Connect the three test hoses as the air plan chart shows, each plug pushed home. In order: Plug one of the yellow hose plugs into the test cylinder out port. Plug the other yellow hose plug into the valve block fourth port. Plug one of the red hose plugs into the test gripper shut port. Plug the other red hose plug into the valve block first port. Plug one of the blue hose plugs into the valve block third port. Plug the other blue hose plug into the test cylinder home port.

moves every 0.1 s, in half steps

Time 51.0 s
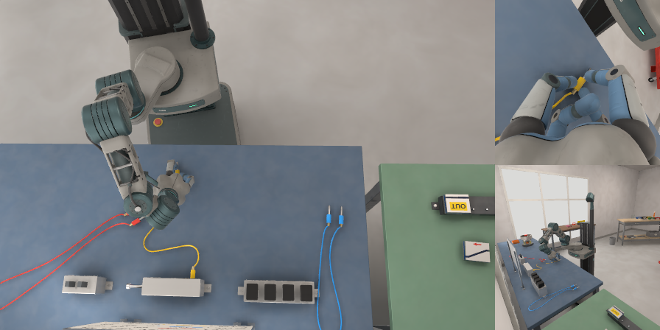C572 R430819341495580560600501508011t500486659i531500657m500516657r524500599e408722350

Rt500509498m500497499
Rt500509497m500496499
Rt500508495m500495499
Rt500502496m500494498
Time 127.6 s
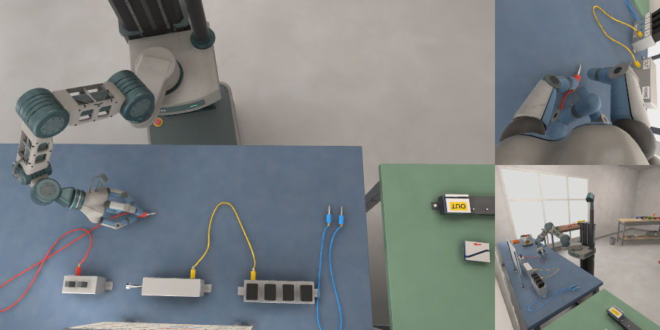C572 R397814312577563488485500401006t500489658i537500657m500514657r524500599e365727358

R501462503
R500476500
hold
hold
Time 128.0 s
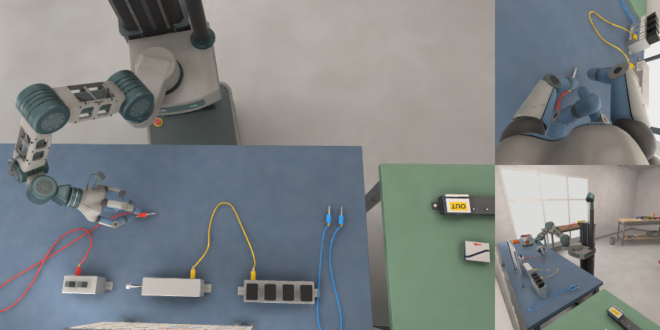C572 R397810312577563488485500401006t500489658i537500657m500514657r524500599e366725360

hold
Rt500498500i499500501m500501500
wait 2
Rt500498500i499500501m500501500
Rm500501500
Rt500498500i498500500m500501500
Rt500498500i498500500m500501500
Ri497500500m500501500
Rt500498500m500501500
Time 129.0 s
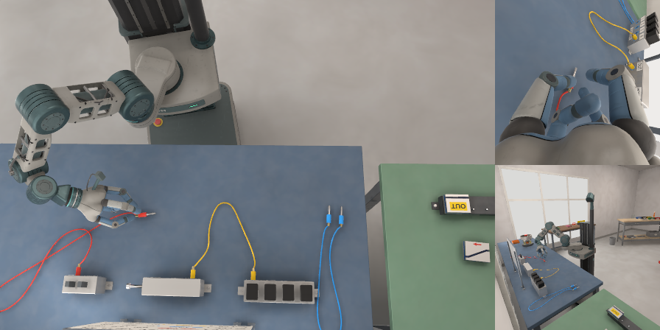C572 R397810312577563488485500401013t500484658i534500659m500516657r524500599e366725360

Ri497500500m500501500
Rt500498500i497500499m500501500
Ri497500499m500501500
R498500499t500497500i495500499m500503501
R491500496501492503500t500498500
R480500494500484507500m500503500
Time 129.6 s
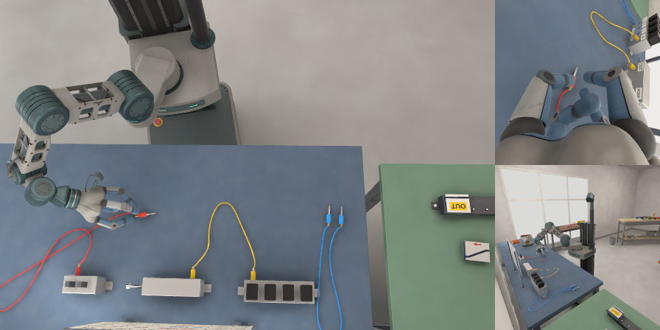C572 R396810311577564491489500401020t500480658i527500658m500519658r524500599e365725359

R472500491500476510500
R469500489499472512500m500501500
R471502490500474510500
R478502493500480507500
